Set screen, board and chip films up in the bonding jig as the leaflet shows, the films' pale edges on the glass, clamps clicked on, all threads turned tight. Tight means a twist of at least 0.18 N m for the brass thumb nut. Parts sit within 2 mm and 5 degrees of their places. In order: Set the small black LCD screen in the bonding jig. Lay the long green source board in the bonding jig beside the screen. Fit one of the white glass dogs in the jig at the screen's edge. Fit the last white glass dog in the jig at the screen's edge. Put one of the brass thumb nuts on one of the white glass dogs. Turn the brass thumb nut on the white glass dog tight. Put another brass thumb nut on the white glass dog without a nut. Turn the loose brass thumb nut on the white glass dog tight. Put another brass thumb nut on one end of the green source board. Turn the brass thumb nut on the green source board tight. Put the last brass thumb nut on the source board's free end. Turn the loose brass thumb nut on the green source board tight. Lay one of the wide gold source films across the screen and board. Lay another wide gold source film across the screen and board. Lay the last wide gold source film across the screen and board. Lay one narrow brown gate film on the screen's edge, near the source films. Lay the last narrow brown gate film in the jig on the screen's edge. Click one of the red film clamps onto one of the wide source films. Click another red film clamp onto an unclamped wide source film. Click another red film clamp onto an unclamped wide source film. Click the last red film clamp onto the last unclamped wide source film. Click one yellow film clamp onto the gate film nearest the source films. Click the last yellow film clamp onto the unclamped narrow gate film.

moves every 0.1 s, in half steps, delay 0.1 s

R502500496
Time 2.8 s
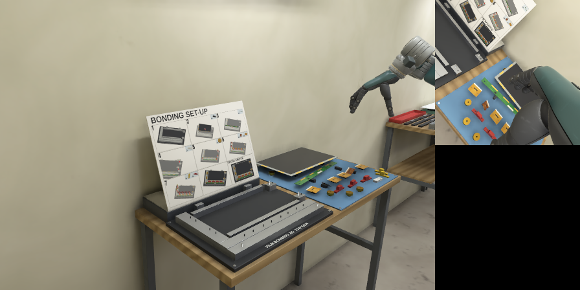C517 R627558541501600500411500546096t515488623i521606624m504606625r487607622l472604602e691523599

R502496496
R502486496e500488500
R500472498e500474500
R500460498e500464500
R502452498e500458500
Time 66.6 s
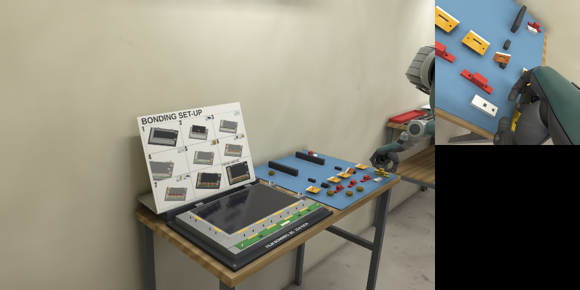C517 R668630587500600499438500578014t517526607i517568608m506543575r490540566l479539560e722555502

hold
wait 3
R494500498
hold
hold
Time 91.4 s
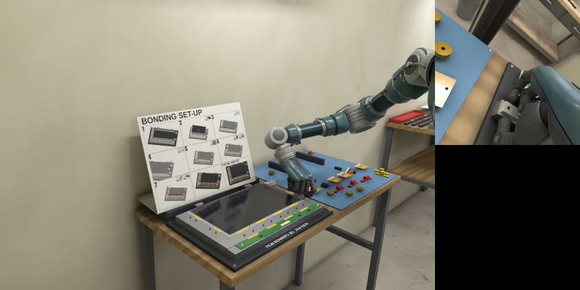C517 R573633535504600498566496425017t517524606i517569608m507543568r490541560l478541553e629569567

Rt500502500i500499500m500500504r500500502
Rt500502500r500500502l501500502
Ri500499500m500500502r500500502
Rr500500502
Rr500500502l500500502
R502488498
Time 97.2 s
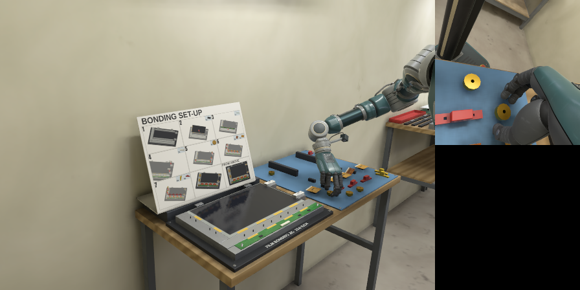C517 R604634550502600501520500402039t515520624i523574625m506574625r490540566l479539560e667551576

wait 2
Rt500503500i500497500m500497500
Rt500506500i500495500m500495500
Ri500495500m500495500
Rt500505500i500495500m500495500
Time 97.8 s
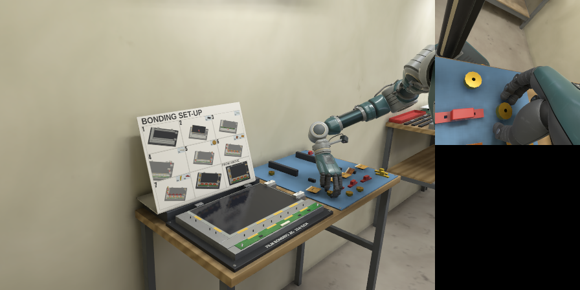C517 R604635550501600501520501402033t515523624i523571625m506571625r490540566l479539560e667551576

Rt500504500i500495500m500495500
Rt500504500i500495500m500495500
Rt500504500i500495500m500494500
Rt500499500i500495500m500494500
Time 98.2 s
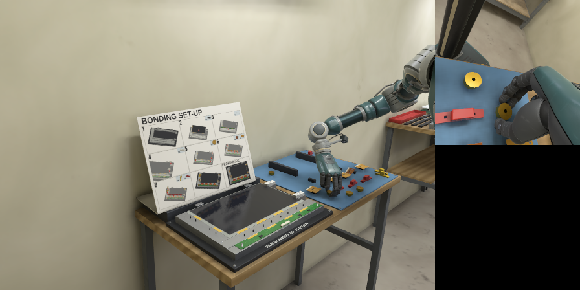C517 R604635550501600501520501402022t515528625i524565625m506565626r490540566l479539560e667551576

Rt500504499i500499499m500499499l500500499
Rt501510497i500498499m500498498r500500498l500500498
Rt501515496i499497499m500497498r500500497l501500497
Rt501512497i499495499r500500497
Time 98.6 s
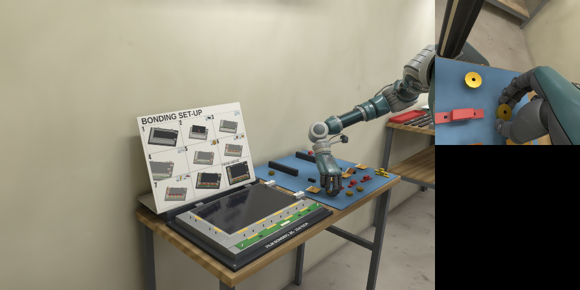C517 R604635550501600501520500402020t515529624i524563625m507563625r490540566l479539559e667551576

Ri499494498m499494497r500500497l501501497
Ri499493498r500500497
Rm500494498r500500497l500500498
Rr500500497l500500498
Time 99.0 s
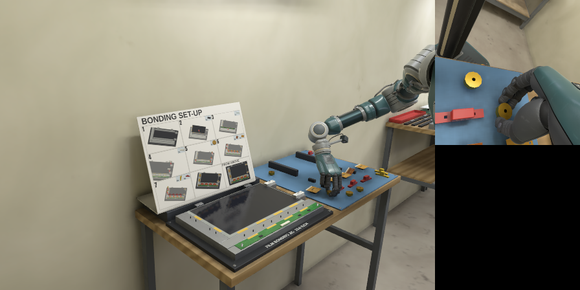C517 R604635550501600501520501402018t515530624i524563625m506563625r490540562l479540555e667551576

hold
Rt501511497r500501497l500501498
R500494498
R500488498
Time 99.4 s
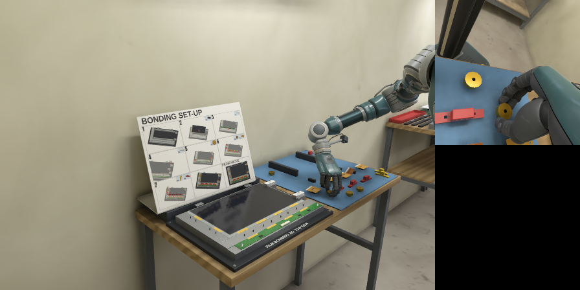C517 R604635550501600501520501402018t515530624i524563625m507563625r490541559l479540553e667551576

R500468498r500501499l500501499
R496448500500502500500
R474434502500512500500
R448436505500524500500r499501499l500500499e487486509
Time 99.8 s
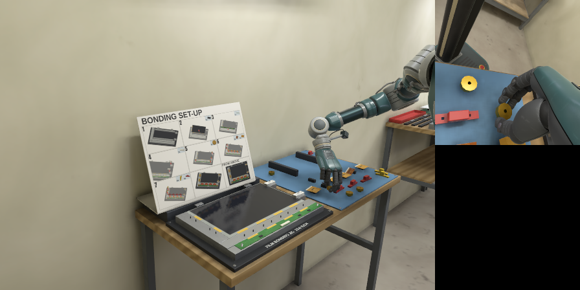C517 R604629550501600501520501402018t515530624i524563625m507563625r490542557l478541552e668549577

R426458509500534500500e469492512
R416482509500538500500e457500511
R414496509500540502500e452508507
R414498509500540502500e452504507
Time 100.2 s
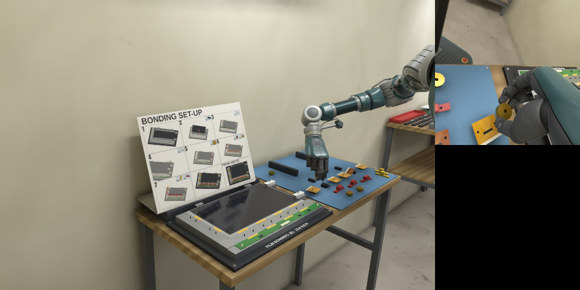C517 R590620552501600500498501400018t515530624i524563625m507563625r490543556l478542551e663548579

R416500509500540502500
R414498509500538502500
R416498509500538502500
R416498509500538502500
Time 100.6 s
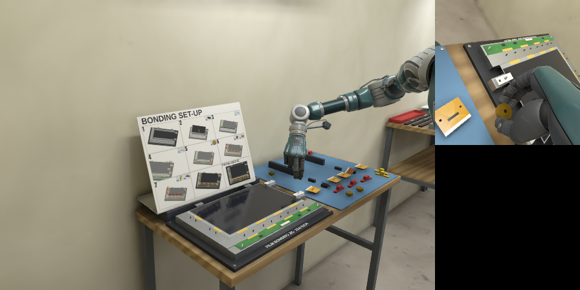C517 R572620554501600500470501405018t515530624i524563625m507563625r490543556l478541551e653548580

R418500509500538502500
R424502507500536502500
R440506506500528502500
R460510502500520502500
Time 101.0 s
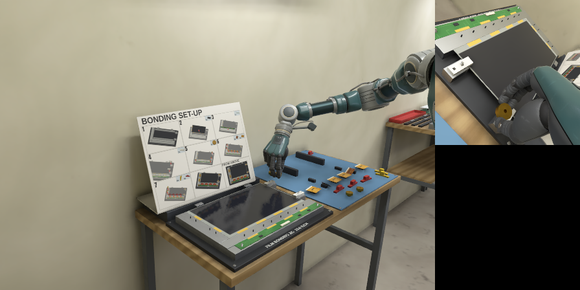C517 R555620557501600500446500416018t515530624i524563625m507563625r490543556l478541551e643552579

R482506499
R496502498
R502498498502500502500
hold
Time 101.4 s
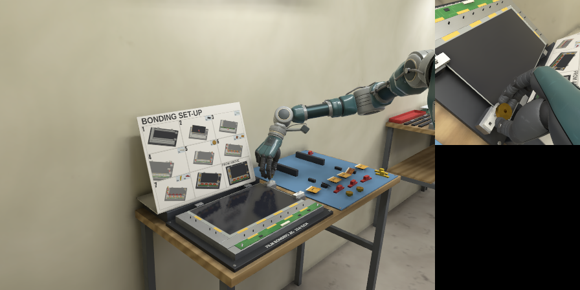C517 R549622557500600500438500421018t515530624i524563625m507563625r490543556l478541551e640555577

hold
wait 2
R504498500
hold
hold
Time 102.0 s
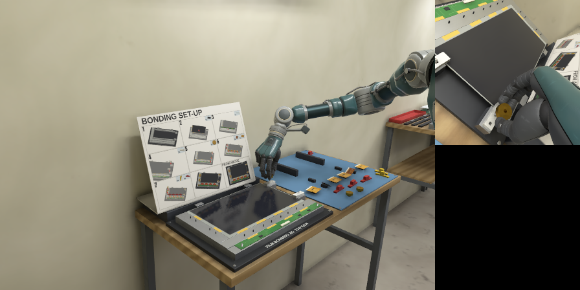C517 R549622557500600500438500421018t515530624i524563625m507563625r490543556l478541551e641555577

hold
R502504498
R502512498
R504516498
R502512496
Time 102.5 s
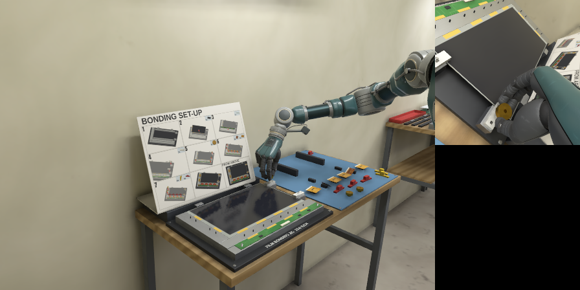C517 R549623558500600500438500421018t515530624i524563625m507563625r490543556l478541551e641556577

R502508496
R502502498
hold
hold
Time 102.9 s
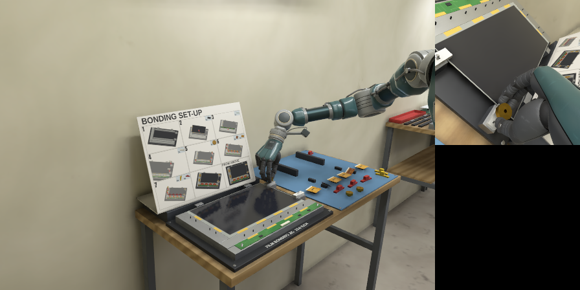C517 R549625557500600500438500421019t515529624i524564626m507563626r490543556l478541551e640557576

Rt501508498i499496499m500496499
Rt500503500i500498500m500499500
Rt500499500i500501500m500501500
Rt500499500i500501500m500501500
Rt500498500i500502500m500502500
Rt500498500i500502500m500502500
Rt500495500i500506500m500507500r500499501l500499501
Rt500493500i500508500m500509500r500499504
R502498498m500507500l501498505
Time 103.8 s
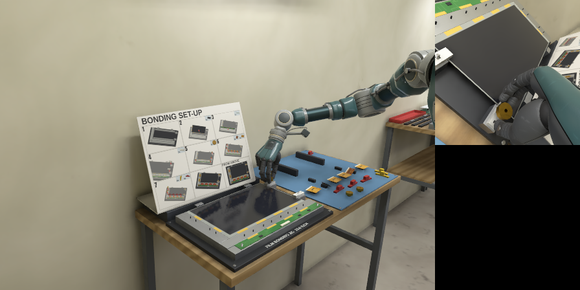C517 R549625557500600500438500421029t515525624i524569626m507569626r490542557l478541551e640557576

Rr500499507l501499504
Rl501498504
Rr500499505l501500504
R502498498498500500500r500500502
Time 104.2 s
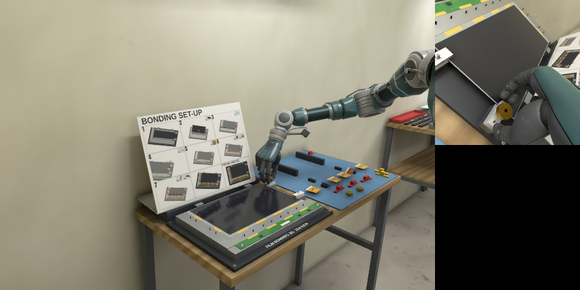C517 R549625557500600500438500421038t515520624i524574626m507574626r490540564l479539556e640557576

R502496496494500504500r500500501l500500502
R502494494489500509500l500500501
R502492494485500509500
R502494494485502509500
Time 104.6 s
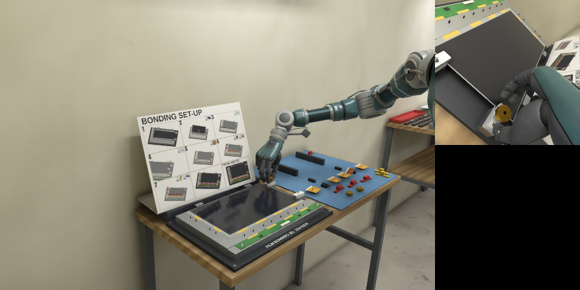C517 R549624557496600495439493421039t515520624i524574626m507574626r490540566l479539559e642558576

R500494496
hold
R502498498
hold
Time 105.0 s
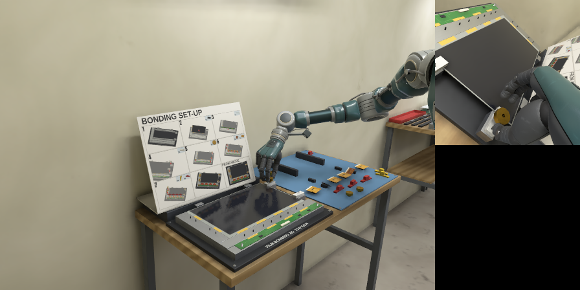C517 R549624556493599489438487423039t515520624i524574626m507574626r490540566l479539559e643560575

R504498496
R503498484
R502500470
R500500466
R494498470e494502498
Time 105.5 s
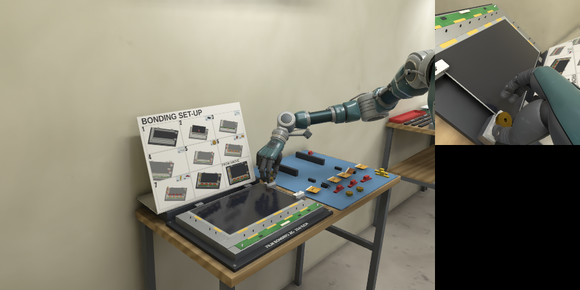C517 R549624553493599489438488422041t515518625i524574626m507574626r490540566l479539559e644561575

R487498477e486504497
R481498483t499506500e482508493
R476498494t498506499e477512491
R474498504t496506499e475510492
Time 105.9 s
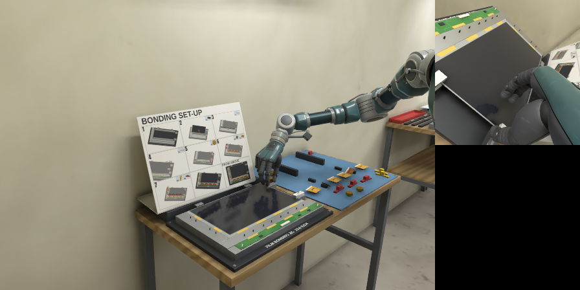C517 R547624549493599489438488423042t518517625i524574626m507574626r490540566l479539559e642561574

R479498515500498502500t494504499
R485498523t492501500
R496500526t491497500
R506502528t493493501
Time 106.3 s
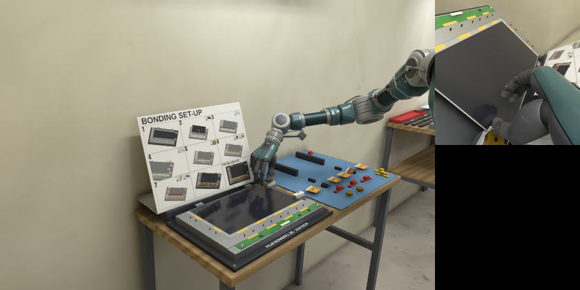C517 R542623550493599489439487422031t518528623i524574626m507574626r490540566l479539559e637563573

R515502523t495489501
R523502517t498487502
R530502504t501485502
R532500496t505487502
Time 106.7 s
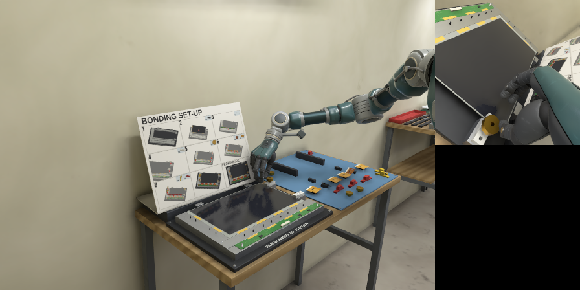C517 R543624555492599489439487422033t508526623i524574626m507574626r490540566l479539559e639562574

R527500484t508492501
R517498479t508498501
R506500476t504503500
R497500476t502506500
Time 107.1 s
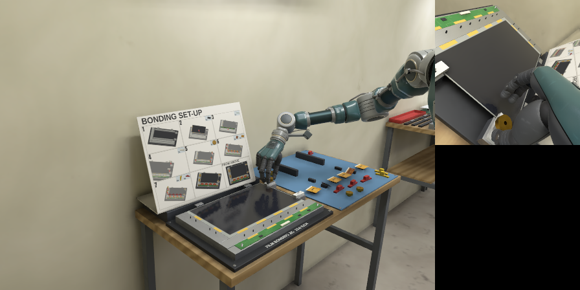C517 R549624553493599489439487422046t514513625i524574626m507574626r490540566l479539559e643560575

R489500479t500506500
R483498485t499507499
R478498495t497506499
R476498503t496507499
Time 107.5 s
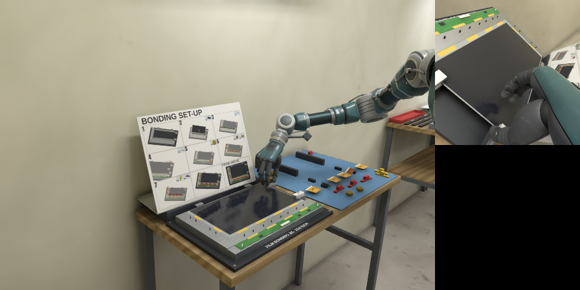C517 R547624549493599489439487422043t519516625i524574626m507574626r490540566l479539559e642562574

R477498513t493506499
R483498521t490502499
R494500526t489497500
R506502528t492493501
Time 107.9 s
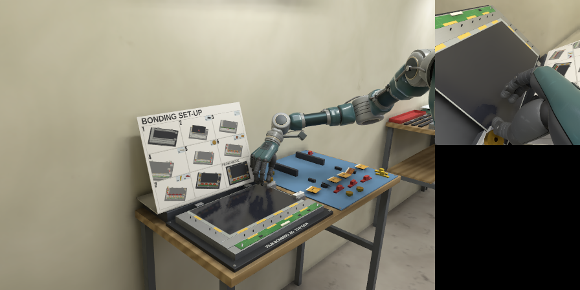C517 R542624550493599489439487422031t518528623i524574626m507574626r490540566l479539559e637563573

R517502523t495490501
R525500516t498488502
R530500504t502488502e521486511
R530500494t505490502
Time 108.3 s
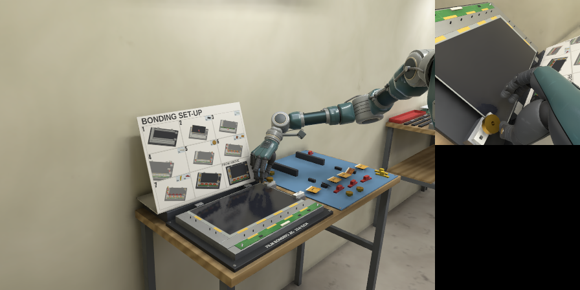C517 R544624555493599489439487422034t508524623i524574626m507574626r490540566l479539559e639562573

R525500484t507494501
R519500477t507499500
R506498476t505502500
R499500476t504504500
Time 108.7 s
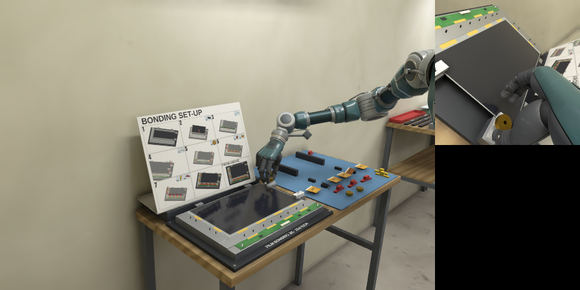C517 R549624553493599489439487422046t513513625i524574626m507574626r490540566l479539559e643560575

R489500479t502505500
R483498483t500507500
R478498493t498506499
R476498503t496506499
